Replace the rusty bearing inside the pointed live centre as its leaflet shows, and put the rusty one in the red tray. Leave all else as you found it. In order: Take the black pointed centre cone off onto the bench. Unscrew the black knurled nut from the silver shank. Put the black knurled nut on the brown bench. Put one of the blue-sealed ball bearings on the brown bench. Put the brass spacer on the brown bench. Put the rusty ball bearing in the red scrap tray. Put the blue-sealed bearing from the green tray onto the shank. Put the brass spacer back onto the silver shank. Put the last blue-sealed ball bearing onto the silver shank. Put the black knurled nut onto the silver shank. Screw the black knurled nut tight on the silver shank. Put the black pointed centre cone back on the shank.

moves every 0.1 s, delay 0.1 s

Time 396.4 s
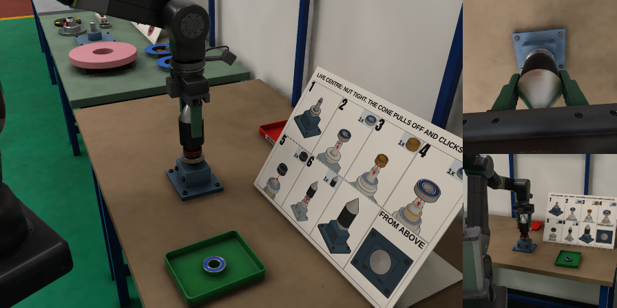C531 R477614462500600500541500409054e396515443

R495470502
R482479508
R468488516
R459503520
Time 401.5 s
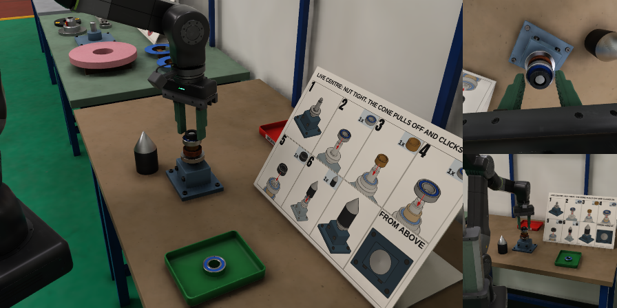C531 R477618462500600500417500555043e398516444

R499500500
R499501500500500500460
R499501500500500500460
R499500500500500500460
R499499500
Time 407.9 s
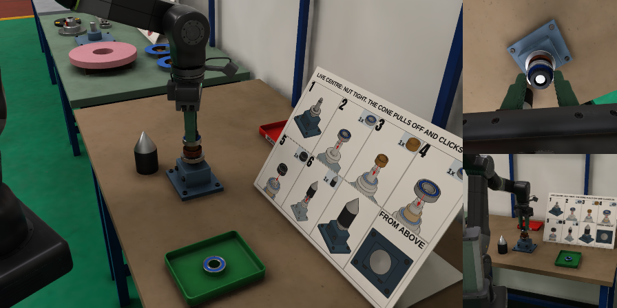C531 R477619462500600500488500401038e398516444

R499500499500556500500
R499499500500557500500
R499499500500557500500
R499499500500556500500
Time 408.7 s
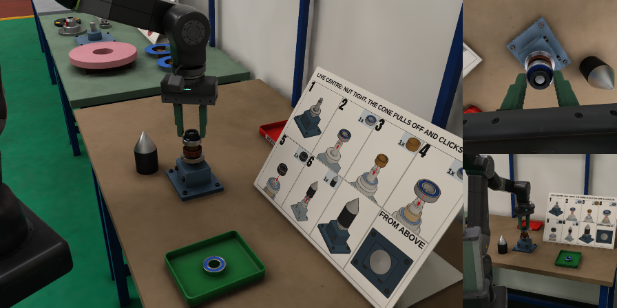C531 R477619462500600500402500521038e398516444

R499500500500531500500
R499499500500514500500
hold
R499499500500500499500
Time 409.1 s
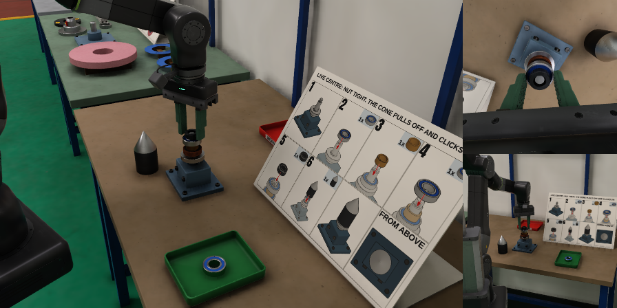C531 R477619462500600500417500555038e398516444

R499500500500500499462
hold
hold
hold
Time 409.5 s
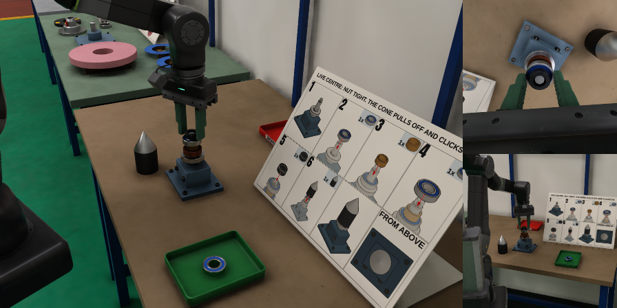C531 R477619462500600500417500555038e398516444

R499499500
R499499500
R499499500500492500500
R499499500500477500500
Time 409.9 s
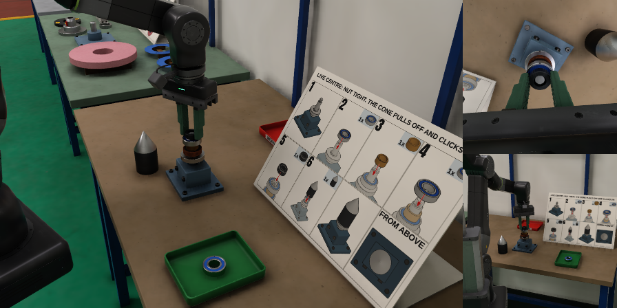C531 R477619462500600500416500554029e398516444

R499499500500462500500
R499499500500451500500
R499499500500446500500
R499499500500444500500
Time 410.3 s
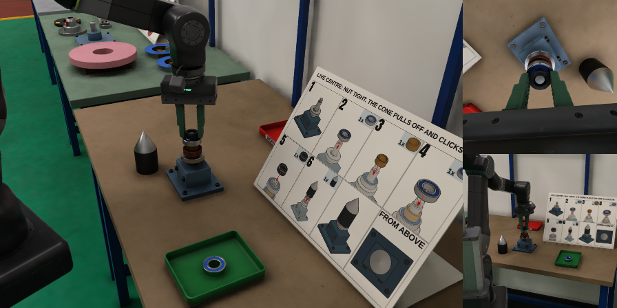C531 R477619462500600500400500498029e398516444

R499499500500444500500
R499499500500444500500
R499499500500443500500
R499499500500443500500
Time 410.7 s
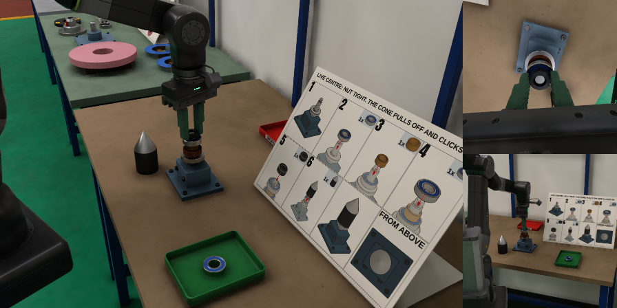C531 R477619462500600500435500424029e398516444

R499499500500444500500
R499499500500444499500
R499499500500444499500
R499499500500443500500
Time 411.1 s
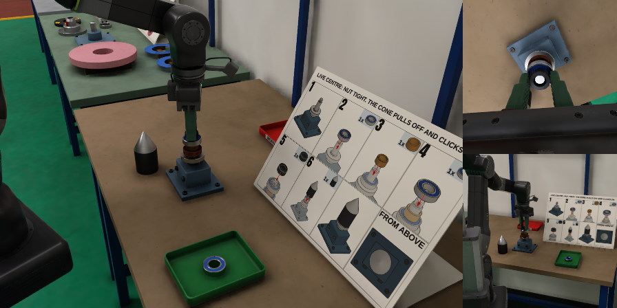C531 R477619462500600500512500401029e398516444

R499499500500443500500
R499499500500444500500
R499499500500444500500
R499499500500444499500
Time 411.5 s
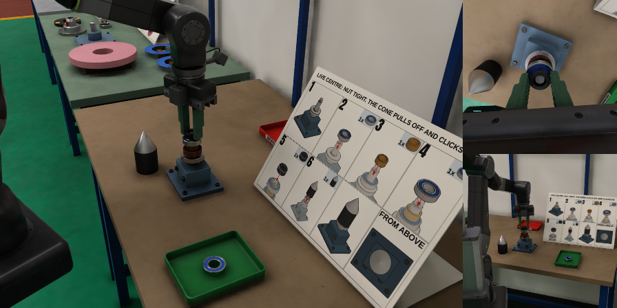C531 R477619462500600500582500443028e398516444

R499499500500444499500
R499499500500443500500
R499499500500443499500
R499499500500444499500
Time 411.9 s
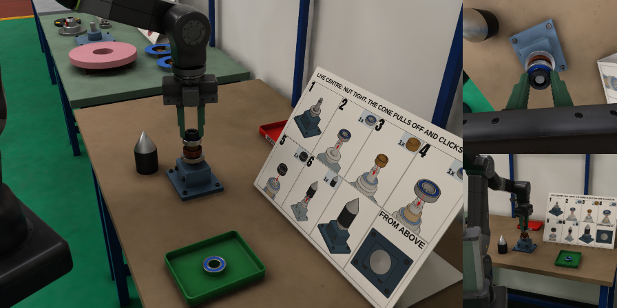C531 R477618462500600500597500523028e398516444

R499499500500444500500
R499499500500444500500
R499499500500448499500
R499499500500455499500
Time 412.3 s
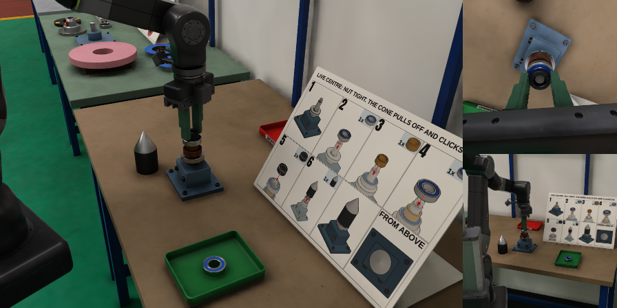C531 R477618462500600500549500587028e398516444

R499499500500468500500
R499499500500485500500
hold
hold
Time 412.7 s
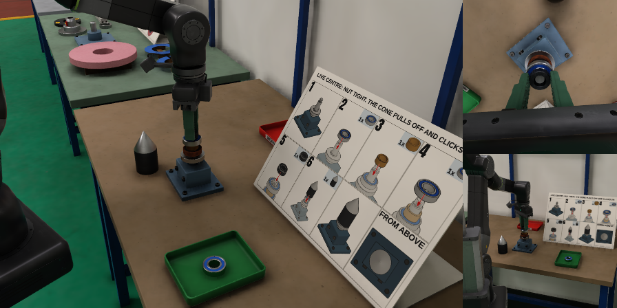C531 R477618462500600500514500599028e398516444

R499499500500500500514
R499499500500500500510
hold
hold
hold
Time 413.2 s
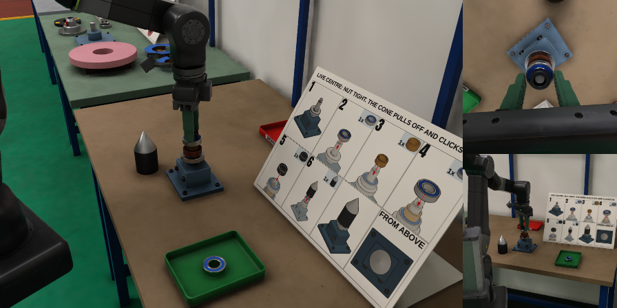C531 R477618462500600500514500599038e398516444

hold
R499500500500503500500
R499500500500516500500
R499499500500531500500
R499499500500544500500
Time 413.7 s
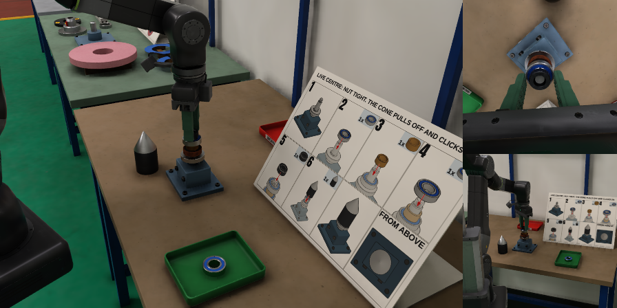C531 R477618462500600500523500597038e398516444

R499499500500552500500
R499500500500555500500
R499500500500556500500
R499499500500556500500
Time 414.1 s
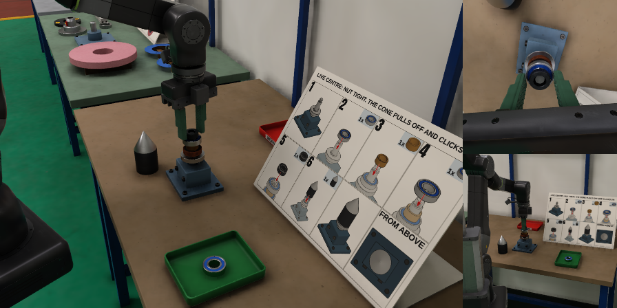C531 R477618462500600500582500557038e398516444

R499499500500556500500
R499499500500556500500
R499500500500557500500
R499500500500557500500
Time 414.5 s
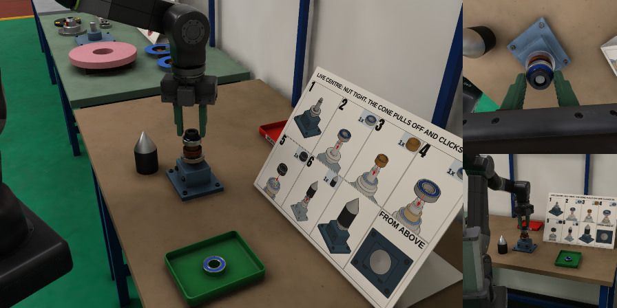C531 R477618462500600500598500478038e398516444

R499499500500556500500
R499499500500556500500
R500499500500556500500
R500500500500556500500
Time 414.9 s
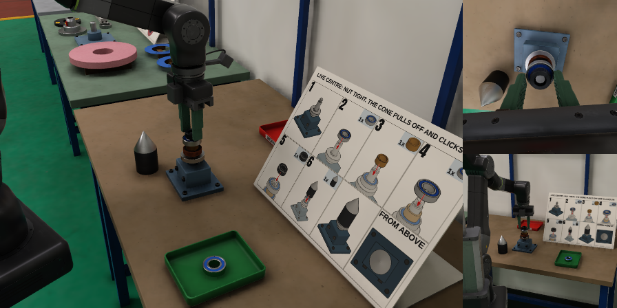C531 R477618462500600500549500413038e398516444

R499500500500556500500
R499499500500556500500
R499499500500556500500
R499500499501557500500
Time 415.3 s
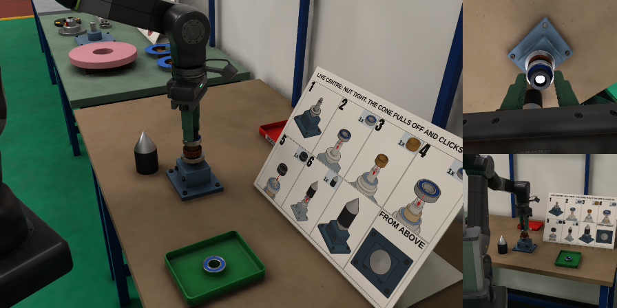C531 R477618462500600500468500405038e398516444

R499500499501557500500
R499499500500556500500
R499499500500556500500
R499499500500556500500
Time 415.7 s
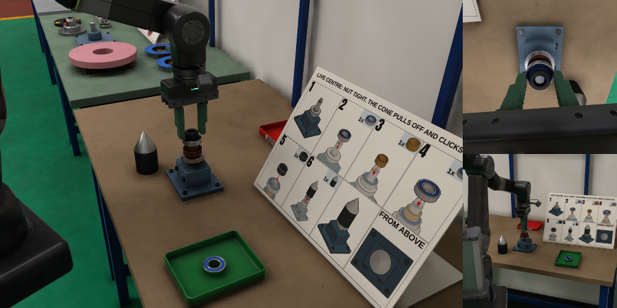C531 R477618462500600500408500460038e398516444

R499499500500555500500
R499500500500549500500
R499500500500539500500
R499499500500523500500
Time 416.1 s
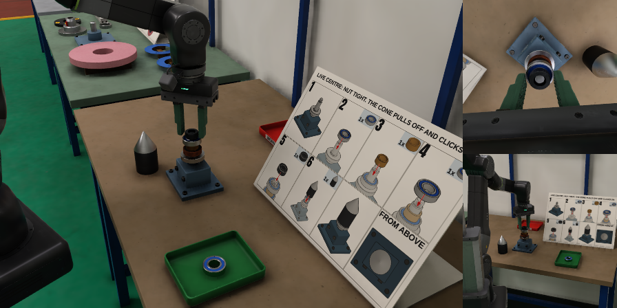C531 R477618462500600500407500538038e398516444

hold
hold
R499500500500499500462
hold
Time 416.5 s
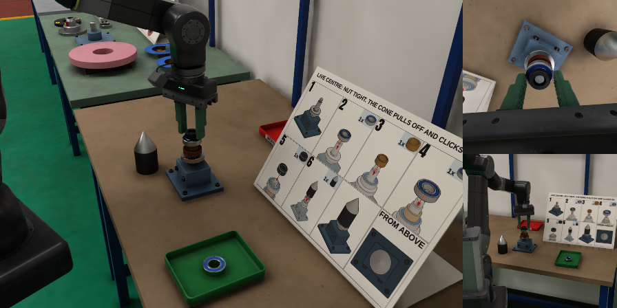C531 R477618462500600500417500556038e398516444

hold
hold
hold
R499499500
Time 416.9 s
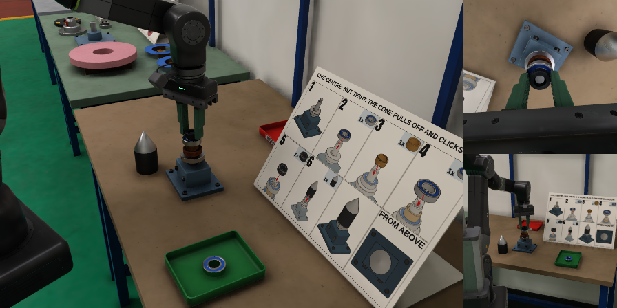C531 R477618462500600500417499555029e398516444

R499499500500498500500
R499499500500485500500
R499499500500469499500
R499499500500456499500
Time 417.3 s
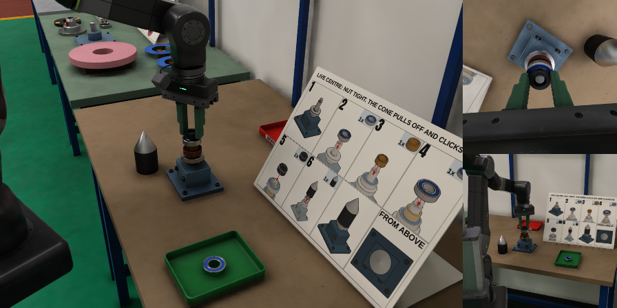C531 R477618462500600500409500542029e398516444

R499499500500448500500
R499499500500445499500
R499499500500444499500
R499499500500443500500
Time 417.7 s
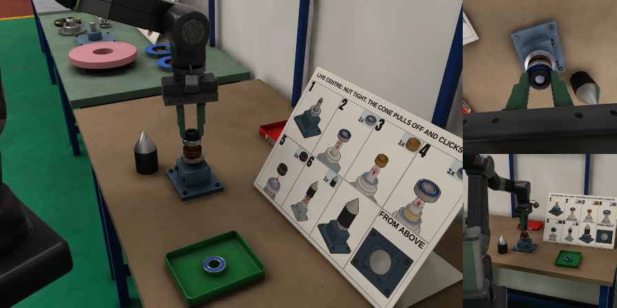C531 R477618462500600500406500467029e398516444

R499499500500443500500
R499499500500444499500
R499499500500444499500
R499499500500444500500
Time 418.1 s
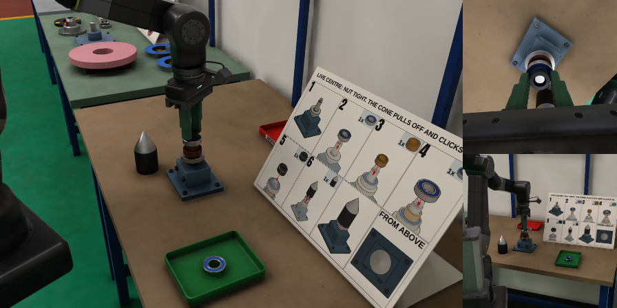C531 R477618462500600500461500408029e398516444

R499499500500444500500
R499499500500444500500
R499499500500443500500
R499499500500443500500
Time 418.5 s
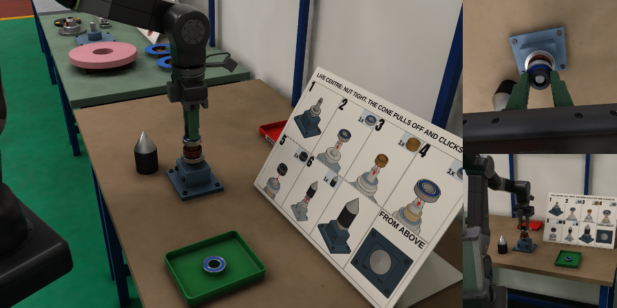C531 R477618462500600500542500409029e398516444

R499499500500444500500
R499499500500444500500
R499499500500444500500
R499499500500444500500
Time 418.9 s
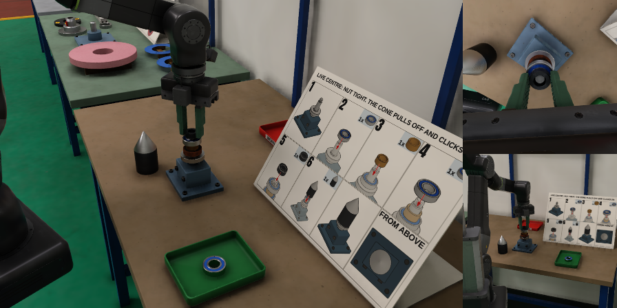C531 R477618462500600500596500471029e398516444

R499499500500443500500
R499499500500443500500
R499499500500444500500
R499499500500444500500
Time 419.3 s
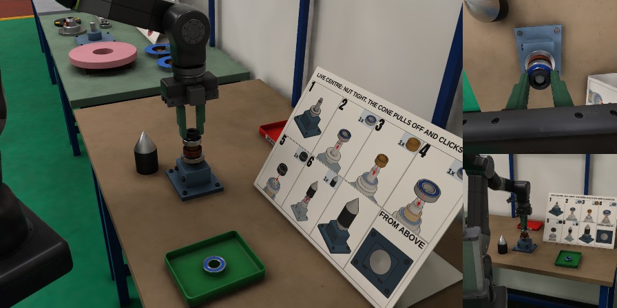C531 R477618462500600500586500552029e398516444

R499499500500445500500
R499499500500451500500
R499499500500461500500
R499499500500477500500
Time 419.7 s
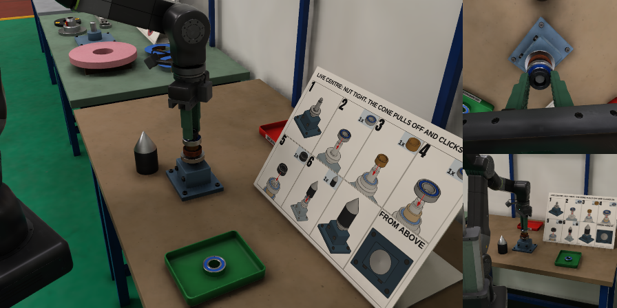C531 R477618462500600500527500596029e398516444

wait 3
R499499500500500500515
R499499500500500500509
hold
hold
